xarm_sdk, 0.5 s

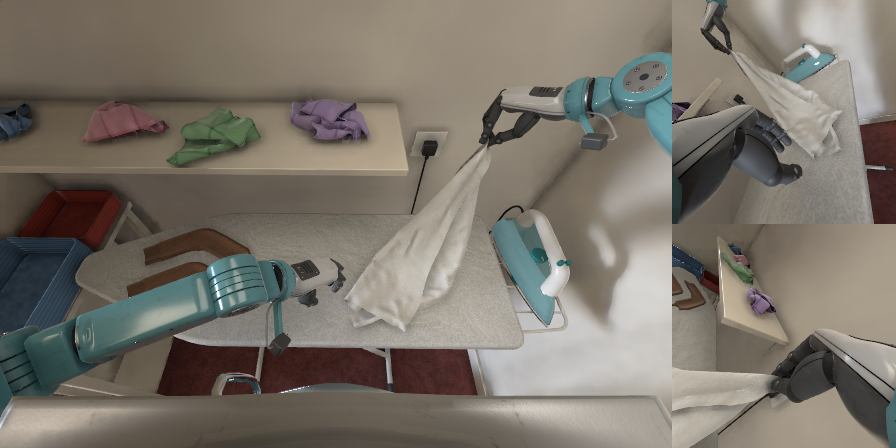R 571 -299 1207, 19 22 -96, 63 72 29, 0, tips 15 38 123, 21 49 125, 6 40 121. L 321 24 1033, 7 -8 -99, -61 78 -11, 32, tips 15 -23 125, 21 -70 125, 4 -70 126. Base. Head 0 54. Camera 90 0 1587, 58 0 -81, 0 -100 0
right.set_servo_cartesian([570.9, -298.7, 1206.8, 163.0, -0.2, 138.8])
right.set_gripper_position(0)
right.move_thumb(15.3, 38.2, 123.4)
right.move_index(21.3, 48.5, 125.1)
right.move_middle(5.6, 40.2, 120.8)
left.set_servo_cartesian([320.5, 23.6, 1032.6, -173.8, 0.1, -141.9])
left.set_gripper_position(281)
left.move_thumb(14.9, -23.2, 124.6)
left.move_index(21.3, -69.9, 125.2)
left.move_middle(3.8, -70.1, 125.8)
base.move(0.0, 0.0, 0.0)
head.move(-0.1, 54.4)

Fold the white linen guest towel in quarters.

right.set_servo_cartesian([575.1, -299.3, 1207.6, 162.8, -0.1, 138.5])
right.move_thumb(19.0, 65.4, 109.8)
right.move_index(18.4, 26.8, 113.5)
right.move_middle(4.7, 38.2, 119.1)
left.set_servo_cartesian([320.4, 23.5, 1032.7, -173.7, 0.1, -141.9])
left.set_gripper_position(279)
left.move_thumb(14.7, -23.3, 124.6)
left.move_middle(3.8, -70.2, 125.7)
base.move(0.0, 0.2, 0.0)
